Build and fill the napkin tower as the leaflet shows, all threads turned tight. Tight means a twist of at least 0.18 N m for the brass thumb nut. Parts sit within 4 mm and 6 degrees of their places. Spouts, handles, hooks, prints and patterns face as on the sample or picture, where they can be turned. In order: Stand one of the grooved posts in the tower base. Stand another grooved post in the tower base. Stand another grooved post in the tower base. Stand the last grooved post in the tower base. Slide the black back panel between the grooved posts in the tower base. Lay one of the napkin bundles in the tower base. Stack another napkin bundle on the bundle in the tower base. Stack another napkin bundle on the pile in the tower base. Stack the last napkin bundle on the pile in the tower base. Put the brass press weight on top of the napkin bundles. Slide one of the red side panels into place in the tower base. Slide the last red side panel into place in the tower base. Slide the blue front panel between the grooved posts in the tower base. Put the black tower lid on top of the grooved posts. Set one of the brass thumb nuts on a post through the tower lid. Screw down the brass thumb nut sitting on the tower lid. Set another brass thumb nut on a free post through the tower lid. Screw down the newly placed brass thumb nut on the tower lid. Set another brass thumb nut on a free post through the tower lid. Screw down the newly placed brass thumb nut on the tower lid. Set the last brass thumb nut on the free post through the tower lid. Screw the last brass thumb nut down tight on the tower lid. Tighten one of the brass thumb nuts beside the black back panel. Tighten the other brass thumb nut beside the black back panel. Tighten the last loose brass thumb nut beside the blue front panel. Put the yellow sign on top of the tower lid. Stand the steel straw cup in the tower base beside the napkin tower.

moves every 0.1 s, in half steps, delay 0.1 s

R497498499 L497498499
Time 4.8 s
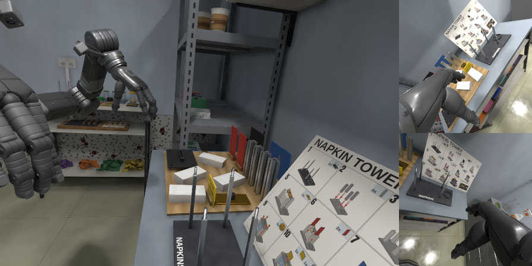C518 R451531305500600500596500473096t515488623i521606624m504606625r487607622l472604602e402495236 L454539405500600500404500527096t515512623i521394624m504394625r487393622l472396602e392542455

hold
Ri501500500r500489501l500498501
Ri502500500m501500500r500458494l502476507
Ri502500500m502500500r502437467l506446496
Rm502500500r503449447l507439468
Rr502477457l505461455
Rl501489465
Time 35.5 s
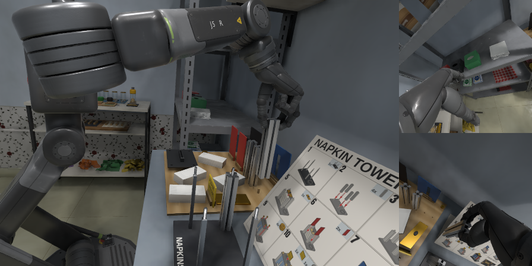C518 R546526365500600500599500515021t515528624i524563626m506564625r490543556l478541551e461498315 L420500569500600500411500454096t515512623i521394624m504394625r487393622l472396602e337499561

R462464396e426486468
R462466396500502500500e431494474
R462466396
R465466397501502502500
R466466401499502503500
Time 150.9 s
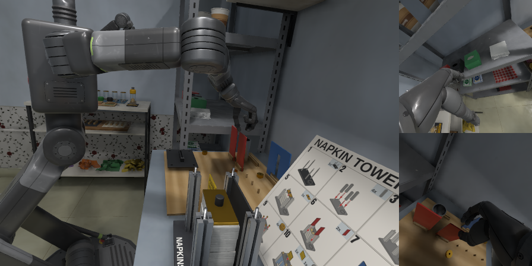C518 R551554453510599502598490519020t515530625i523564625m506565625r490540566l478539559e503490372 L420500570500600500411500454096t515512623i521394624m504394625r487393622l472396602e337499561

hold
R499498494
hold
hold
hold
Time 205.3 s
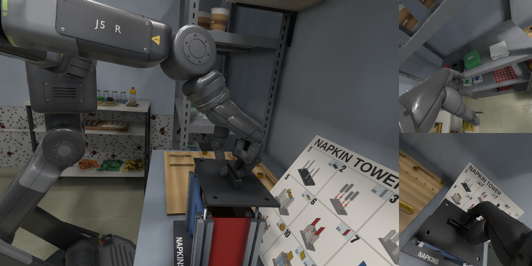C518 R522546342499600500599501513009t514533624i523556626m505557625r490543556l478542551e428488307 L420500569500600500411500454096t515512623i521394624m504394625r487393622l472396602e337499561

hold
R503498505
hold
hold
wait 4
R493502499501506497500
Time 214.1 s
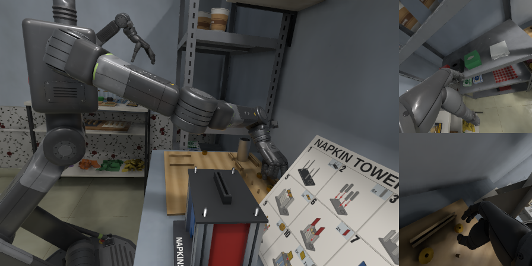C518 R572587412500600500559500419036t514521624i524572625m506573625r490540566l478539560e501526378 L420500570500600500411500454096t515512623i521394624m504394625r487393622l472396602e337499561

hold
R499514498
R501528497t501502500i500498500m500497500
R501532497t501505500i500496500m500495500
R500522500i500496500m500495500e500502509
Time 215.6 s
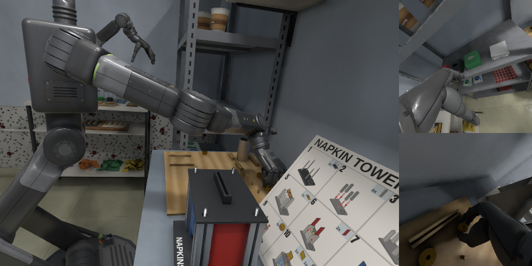C518 R572594412500600500559500419019t515528624i523563625m506561625r490540565l478539559e500527380 L420500570500600500411500454096t515512623i521394624m504394625r487393622l472396602e337499561

R499472498i499494499m499493498r500500497l501501497
R498458496500492500500i499494498m499493497r500500497l501501497
R496456493500478500500r500500497
R491462487500468500500t500513497i499493498m500493497r500500497l500500498
R484470481500464500500r500500497l500500498
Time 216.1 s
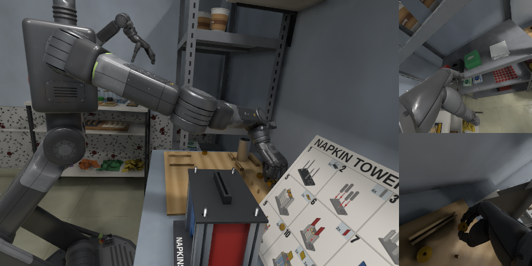C518 R572587412500600500564500423017t516529624i523563625m506561625r490540561l479540555e501525375 L421500570500600500411500454096t515512623i521394624m504394625r487393622l472396602e337499561

R480478477501462502500t500514496l500500498
R479480475503462501500m500493497r500501498l500501498
R479480475502462499500
R479478475500462500500t500515496
R480478477500462500500i499493498r499501499l500501499
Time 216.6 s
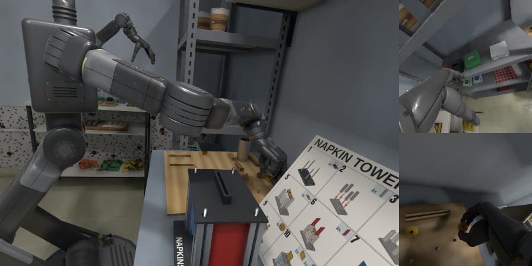C518 R567581406500600500588500452017t515529624i523563625m506561625r491540557l479541552e495520354 L420500570500600500411500454096t515512623i521394624m504394625r487393622l472396602e337499561

R480478477500462500500m500492497
R480480477500462500500e475472445
R480480477501462502500t501516495i499492497r500502499
R480480477501462502500
R480478477500462500500t501517495
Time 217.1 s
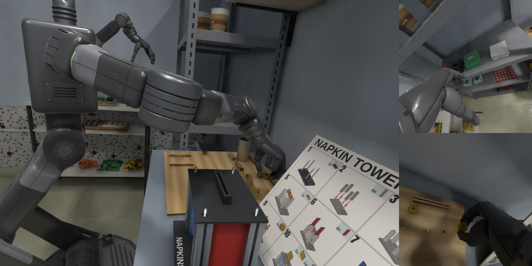C518 R562575400500600500599500484017t515529624i524562625m507561626r490542556l478542551e488514340 L420500570500600500411500454096t515512623i521394624m504394625r487393622l472396602e337499561

R480480474500462500500
R481480476502462499500
R481480476502462499500
R480480477501462502500
R480480477499460503500
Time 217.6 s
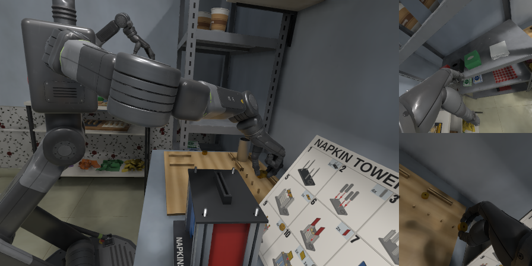C518 R556571394501600500598499518017t515529624i524562625m507561626r490543556l478542551e480509329 L420500570500600500411500454096t515512623i521394624m504394625r487393622l472396602e337499561

R480478477500460500500
R480478478500462500500
R480480477500462500500
R481480476500462500500
R481480476500462500500
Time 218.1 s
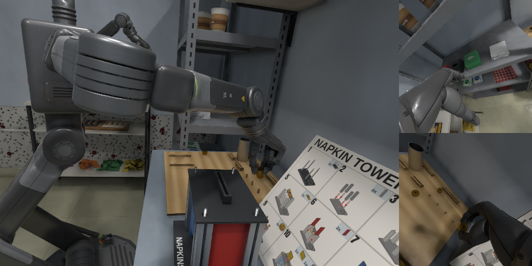C518 R551566388500600500586500550017t515529624i524562625m507561626r490543556l478542551e472505322 L420500570500600500411500454096t515512623i521394624m504394625r487393622l472396602e337499561

R480480478500462500500
R480480478500460500500
R481480476500460500500
R480480478501460502500
R480480477501462502500
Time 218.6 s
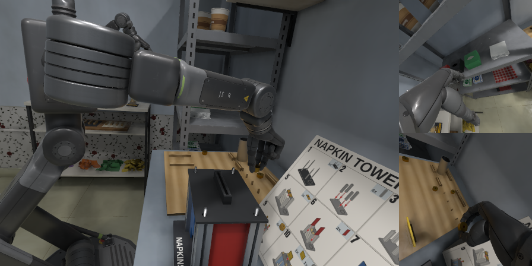C518 R546561382500600500564500577017t515529624i524562625m507561626r490543556l478542551e468502319 L420500569500600500411500454096t515512623i521394624m504394625r487393622l472396602e337499561

R480480478500462500500
R482478478500462500500
R480478478500460500500
R480480478500460500500
R480480478500460500500
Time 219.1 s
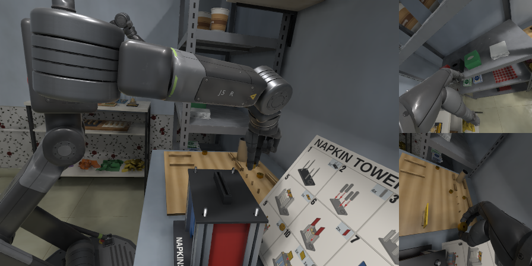C518 R541555376500600501535499594017t515529624i524562625m507561626r490543556l478542551e466501318 L420500569500600500411500454096t515512623i521394624m504394625r487393622l472396602e337499561

R480480478500460500500
R480480478498462501500
R481480476498462501500
R482480478500462500500
R480480478500462500500
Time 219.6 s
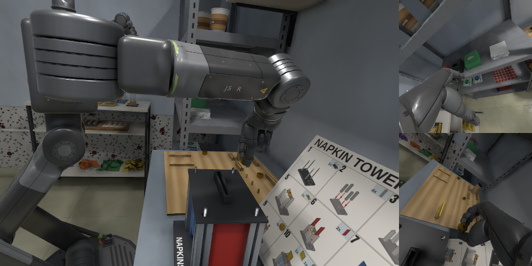C518 R535550369500600500501500600017t515529624i524562625m507561626r490543556l478542551e467501319 L420500569500600500411500453096t515512623i521394624m504394625r487393622l472396602e337499561

R480480478498462501500
R480480478498462501500
R481482480498462501500
R484490481500464500500
R489502487501468502500
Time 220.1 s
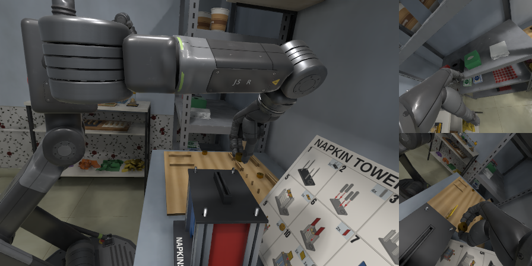C518 R530546364501600500467500594017t515529624i524562625m507561626r490543556l478542551e470502320 L420500569500600500411500453096t515512623i521394624m504394625r487393622l472396602e337499561

R495510494499478503500
R497508499498490501500
R500502500
hold
hold
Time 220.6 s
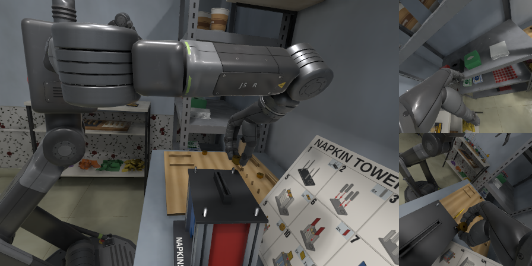C518 R529547362500600500455500589017t515529624i524562625m507561626r490543556l478542551e471503321 L420500569500600500411500454096t515512623i521394624m504394625r487393622l472396602e337499561

hold
hold
R502498504
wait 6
R495504498502500499500
R488508495503500496500
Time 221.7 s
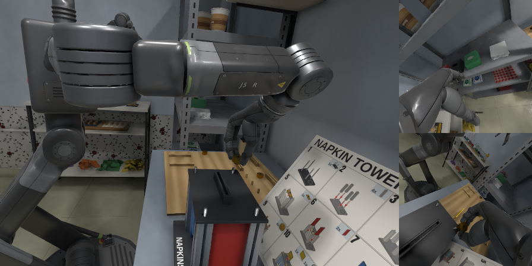C518 R529548362500600501455500589017t515529624i524562625m507561626r490543556l478542551e471503321 L420500569500600500411500453096t515512623i521394624m504394625r487393622l472396602e337499561

R489510492
R494508496502500499500
R497510499
R501510502
R501506502
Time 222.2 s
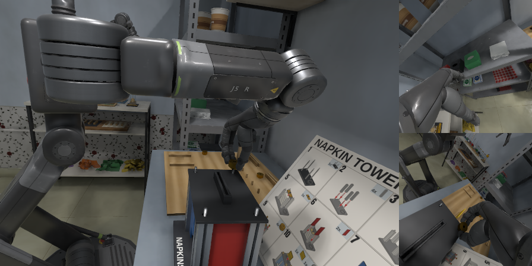C518 R527550361501600502455499589017t515529624i524562625m507561626r490543556l478542551e468502320 L420500569500600500411500453096t515512623i521394624m504394625r487393622l472396602e337499561

R501502502
hold
hold
R500504500498508501500t501516495i499493498m499491496
R498508501496518502500
R498506501496534502500t501515496i500494499m499492497
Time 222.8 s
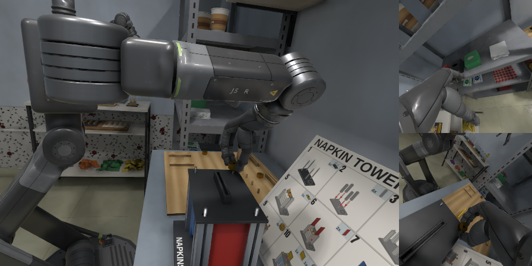C518 R527552361501600501458499591017t515529624i524562625m507561625r490543556l478542551e467501319 L420500569500600500411500454096t515512623i521394624m504394625r487393622l472396602e337499561

R498502501498546501500t501514496m499493497
R498500501500538500500t502514496i499495499
R498500501500524500500t502511497i499496499m500495498
R498500501500532500500t501504499i500499499m500498499
R498500501501544502500t501500500i500501500m501500500e463490480
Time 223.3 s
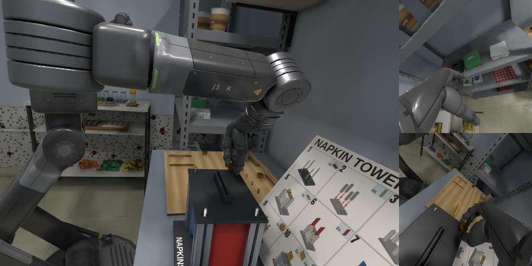C518 R527552361501600500484500599017t514529624i524562625m506561625r490543556l478542551e462499316 L420500569500600500411500453096t515512623i521394624m504394625r487393622l472396602e337499561

R498500501501534502500t501499500i500502500m500501500
R500500500500514500500t501498500i500502500m500502500
Rt501498500i500503500m500502500
Rt500496500i500505500m500506500r500499501l500499501
Rt500498500m500507499r500497503l501497503
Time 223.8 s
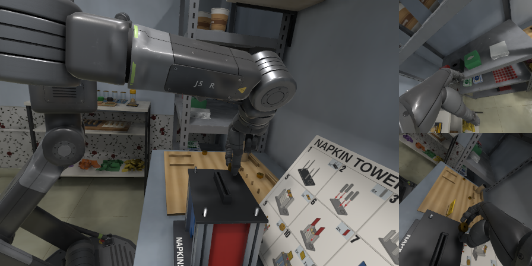C518 R527552361500600500506500600023t515526624i524565625m506564626r490543556l478542551e457497313 L420500569500600500411500453096t515512623i521394624m504394625r487393622l472396602e337499561

Rm500505499r500498506l500498505
Rm500501500r500499504
R503498505r500500503l500500502
R510498511r500500502l501500502
R504498516r500500502
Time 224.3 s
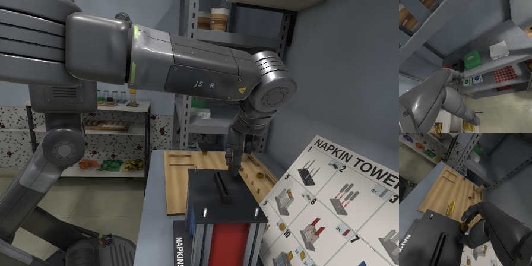C518 R527552361500600500506500600030t514524624i524569625m506570625r490540561l478539556e457497313 L420500569500600500411500454096t515512623i521394624m504394625r487393622l472396602e337499561

R486500521r500500502
R477500525t501502500r500500502l500500502
R480500528t503505500r500500502
R491500531t503508499r500500502l500500502
R503500530t502510499
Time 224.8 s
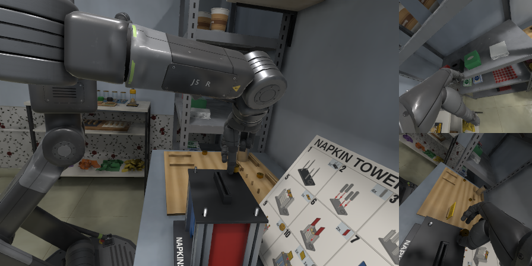C518 R524552366500600500506500600036t515518625i524569625m506569625r490540565l478539559e456497313 L420500569500600500411500454096t515512623i521394624m504394625r487393622l472396602e337499561

R516498528t500511498
R525498519t497510498
R529500508
R530500497t494502500
R524500486t494498501
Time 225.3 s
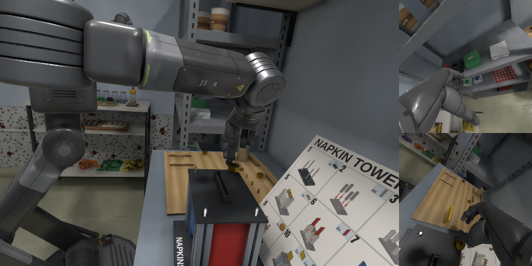C518 R527552371500600500506500600023t519531623i524569625m506569625r490540566l479539560e460498315 L420500570500600500411500453096t515512623i521394624m504394625r487393622l472396602e337499561

R516500479t496496501
R505500475t497493501
R498502474t498490502
R488502477t500488502
R479502479t503486503
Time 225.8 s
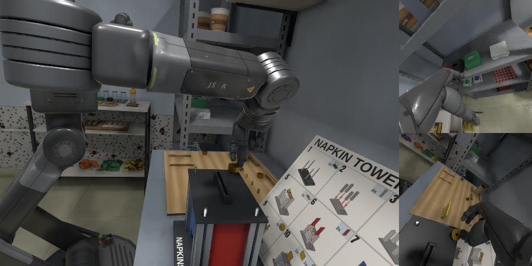C518 R530552366501600500506500600021t510533623i524569625m506569625r490540566l479539560e460498315 L420500570500600500411500453096t515512623i521394624m504394625r487393622l472396602e337499561

R472502489t506487502
R470500502t510491502
R473498513t510498501
R482498522t508502500
R495500525t504504500
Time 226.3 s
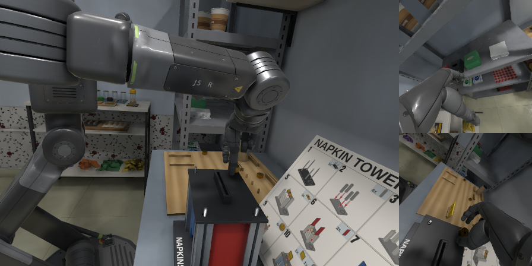C518 R525552365501600500506500600037t515516625i524569625m506569625r490540566l479539560e456497313 L420500569500600500411500454096t515512623i521394624m504394625r487393622l472396602e337499561

R506500526t500506499
R515500522t497506499
R521498516t495506499
R529500508t492505499
R532500497t490503499
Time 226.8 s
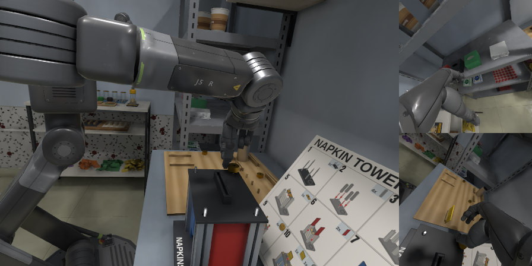C518 R525552371500600500506500600029t522525624i524569625m506569625r490540566l479539560e460498315 L420500569500600500411500454096t515512623i521394624m504394625r487393622l472396602e337499561

R529502486t489500500
R522502476t491496501
R509502473t494493501
R497502472t497491501
R488502475t500491502
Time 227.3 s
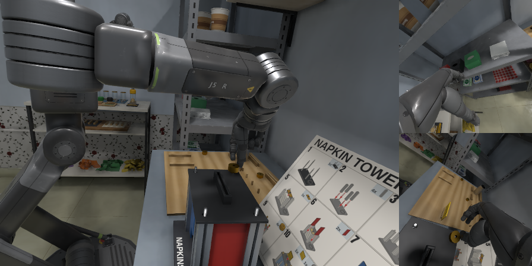C518 R530552367501600500506500600024t509530623i524569625m506569625r490540566l479539560e461499315 L420500570500600500411500453096t515512623i521394624m504394625r487393622l472396602e337499561

R479500481t503491502
R473500491t505493502
R472500503t508496501
R477500512t510500501
R482500522t509504500
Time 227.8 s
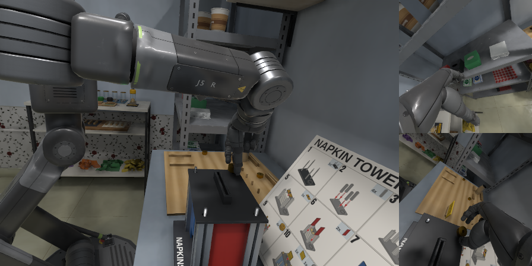C518 R526552364501600500506500600038t510516625i524569625m506569625r490540566l479539560e456497313 L420500569500600500411500454096t515512623i521394624m504394625r487393622l472396602e337499561

R491500527t507507499
R505498529t504509499
R516498523t501508499
R523500515t498506499
R526500507t495504499
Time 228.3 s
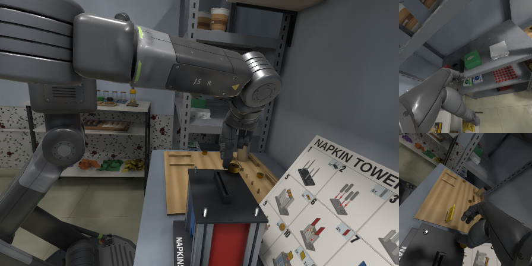C518 R525552370500600500506500600031t521523625i524569625m506569625r490540566l479539560e458497314 L420500569500600500411500454096t515512623i521394624m504394625r487393622l472396602e337499561

R528500497t493502499
R524500486t492499500
R520500477t492496501
R509502473t493493501
R499502471t495490502
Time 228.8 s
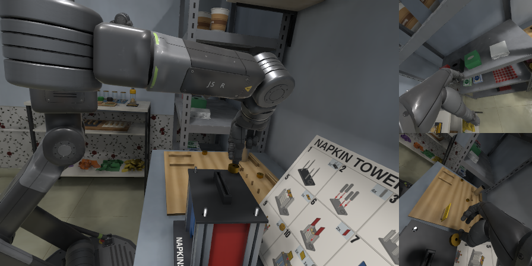C518 R530552369501600500506500600021t515533622i524569625m506569625r490540566l479539560e461499316 L420500570500600500411500453096t515512623i521394624m504394625r487393622l472396602e337499561

R487502473t498488502
R479502479t501487503
R474502488t505488502
R471502501t509493502
R474500511t510499501
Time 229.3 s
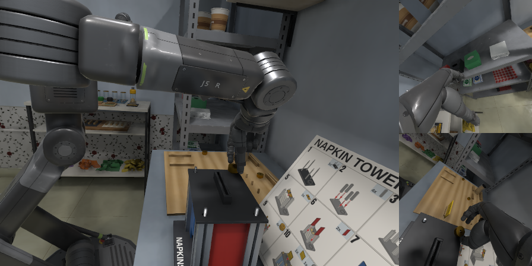C518 R527552364501600500506500600036t508518625i524569625m506569625r490540566l479539560e457497313 L421500569500600500411500454096t515512623i521394624m504394625r487393622l472396602e337499561

R482498522t508504500
R495498525t505506500
R506500526t502507499
R515500522t500507499
R523500515t497507499
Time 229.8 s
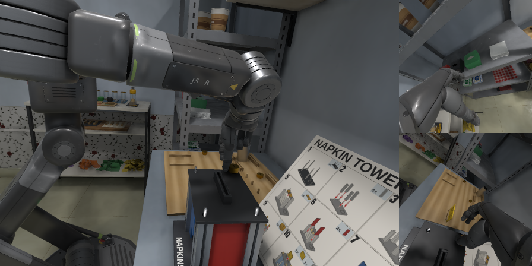C518 R524552369500600500506500600034t520520625i524569625m506569625r490540566l479539560e458497314 L420500569500600500411500454096t515512623i521394624m504394625r487393622l472396602e337499561

R528498506t495505499
R528500497t493503499
R525502488t491500500
R520502477t491497501
R510500471t492494501
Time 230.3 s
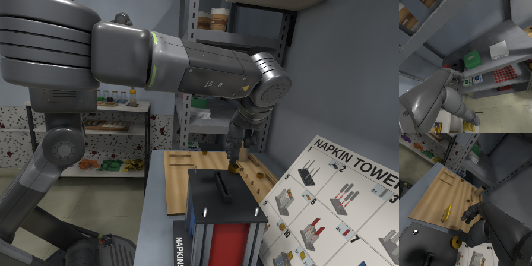C518 R529552370500600500506500600023t519531623i524569625m506569625r490540566l479539560e461499315 L420500570500600500411500453096t515512623i521394624m504394625r487393622l472396602e337499561

R498502470t495491501
R489502474t498489502
R479502479t501488502
R472502485t505489502
R469502491t508493502
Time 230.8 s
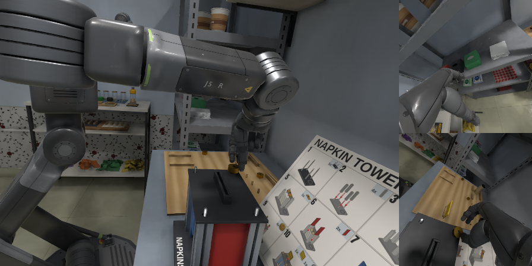C518 R529552365501600500506500600029t506525623i524569625m506569625r490540566l479539560e459497314 L420500570500600500411500453096t515512623i521394624m504394625r487393622l472396602e337499561

R480500492t510498501
R502498486t505503500
R515498486t502505499
R514500493t500505499
hold
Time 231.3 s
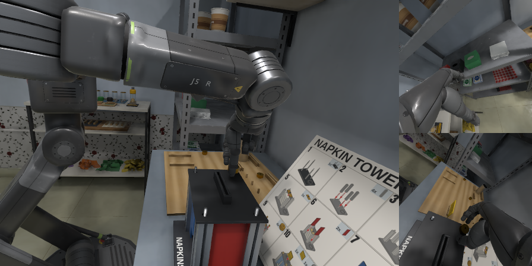C518 R526552361500600500506500600032t516522625i524569625m506569625r490540566l479539560e457496313 L420500569500600500411500454096t515512623i521394624m504394625r487393622l472396602e337499561

Rt499502500
hold
R501498502
R508498507
R511498513
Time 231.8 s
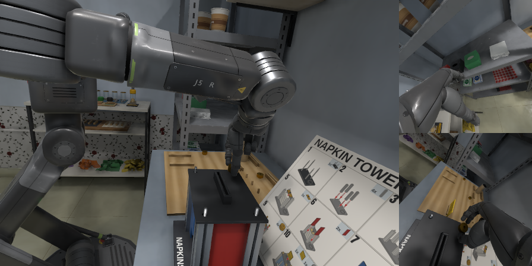C518 R527552361500600500506500600030t515524624i524569625m506569625r490540566l479539560e457497313 L420500569500600500411500454096t515512623i521394624m504394625r487393622l472396602e337499561

R495500518
R478500522
R475500526
R484498530t502506499
R498498532t502508499
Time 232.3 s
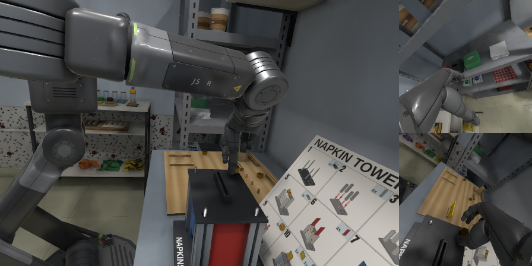C518 R524552365501600500506500600035t514518625i524569625m506569625r490540566l479539560e456496313 L420500569500600500411500454096t515512623i521394624m504394625r487393622l472396602e337499561

R512498532t501509499
R522500527t499509499
R530500516t497508499
R532498502t495504499
R529500490t496500500
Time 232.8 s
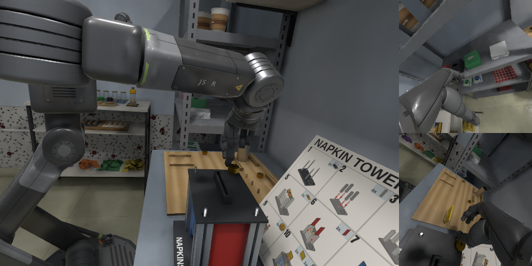C518 R527552371500600500506500600025t517529624i524569625m506569625r490540566l479539560e461498315 L420500570500600500411500453096t515512623i521394624m504394625r487393622l472396602e337499561

R522500480t498496501
R513500476t499494501
R500498473t500493501
R490500471t501491501
R480502477t502491501
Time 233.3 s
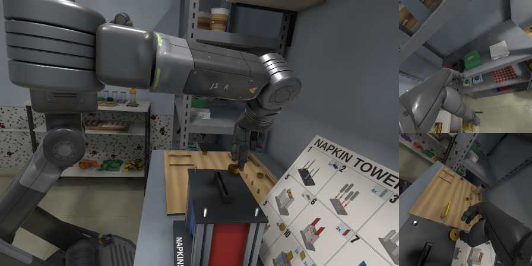C518 R531552366501600500506500600025t512529623i524569625m506569625r490540566l479539560e461498315 L420500570500600500411500453096t515512623i521394624m504394625r487393622l472396602e337499561

R472502485t503492501
R470500499t505495501
R470498511t506499501e479496490
R479498521t504501500e486502494
R489498528t502504500
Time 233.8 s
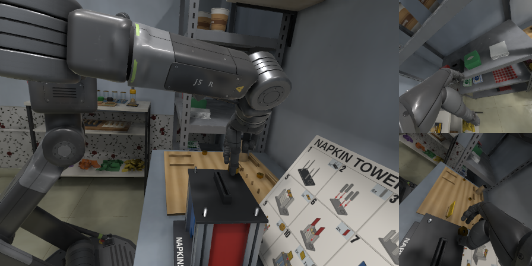C518 R524552365501600500506500600035t516519625i524569625m506569625r490540566l479539560e455496313 L420500569500600500411500454096t515512623i521394624m504394625r487393622l472396602e337499561

R501500529t499505499
R512500528t498506499
R521500521t497505499
R529498514t496504499
R533498504t493503500
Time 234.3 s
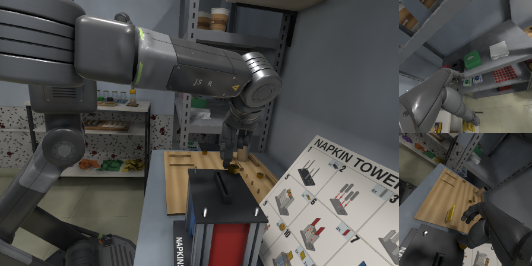C518 R525552371500600500506500600029t521525624i524569625m506569625r490540566l479539560e459498314 L420500569500600500411500454096t515512623i521394624m504394625r487393622l472396602e337499561

R533500490t492500500
R525502479t493498501
R514500473t496497501
R502500472t498495501
R492498475t502497500
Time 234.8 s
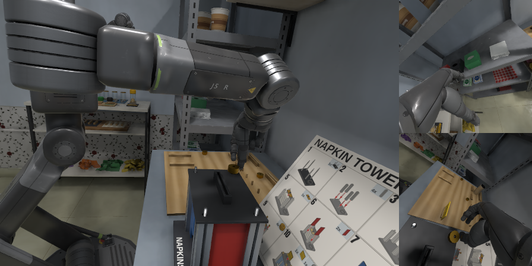C518 R531552367500600500506500600027t511527624i524569625m506569625r490540566l479539560e462499316 L420500569500600500411500453096t515512623i521394624m504394625r487393622l472396602e337499561

R481500480t503497500
R474500488t505498500
R471500496
R473498500t507501500
R491498495
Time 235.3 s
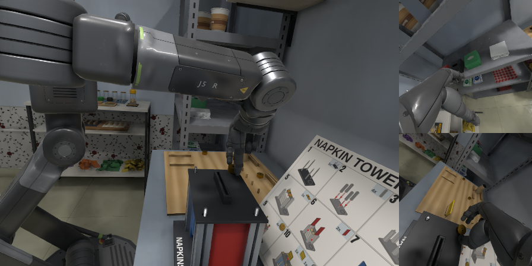C518 R527552363501600500506500600033t511521624i524569625m506569625r490540566l479539560e457497313 L420500569500600500411500454096t515512623i521394624m504394625r487393622l472396602e337499561

R512498488500498500500t503503500
R517500489500478500500t499501500
R512500496500456500500
R505500502500454500500
R503498501500462500500t499502500i499497500m500497500
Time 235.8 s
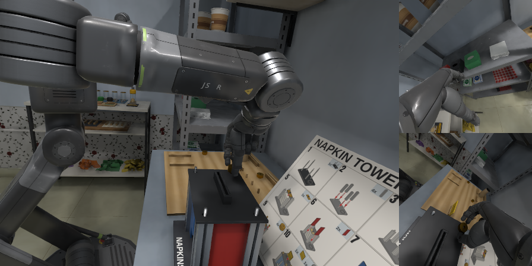C518 R527552361501600500491500600030t516524624i524569625m506569625r490540566l479539560e460498315 L420500569500600500411500454096t515512623i521394624m504394625r487393622l472396602e337499561

R501498502498458501500t500505500i499495500m500495500
R501498502498452501500m500495500
R501500502498466501500t500504500i500495500m500495500
Rt500504500i500497500m500495500
R500500500500500500500t499500500i500499500m500499500
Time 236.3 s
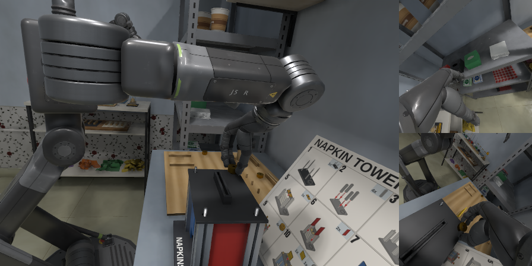C518 R527552361500600500455500589020t516528624i524564626m506564626r490540566l479539560e469502320 L420500570500600500411500453096t515512623i521394624m504394625r487393622l472396602e337499561

R500500500500506500500t500510497i499495498m500495497r500500499l500500499
R500500500500524500500t502521493i499490496m500491495r500500497l501500497
R500500500500548500500t503528489i498486495m499487494
R500498500500578500500t503526490r500500497l501501497
R500498500500598500500t503526490m499487495r500500497l501501497
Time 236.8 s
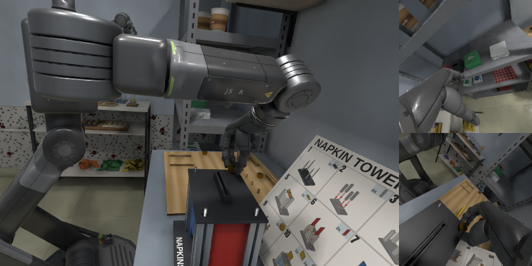C518 R527552361500600500477500597016t515531624i524562625m506563625r490540563l479539557e462499316 L420500569500600500411500454096t515512623i521394624m504394625r487393622l472396602e337499561

R498498501502610499500e413460465
R499498503502608499500i498486495r500500497l500500498
R501498502502600499500t504525490l500500498
R501498502500588500500r500501497l500500498
R501498502500578500500e473434504
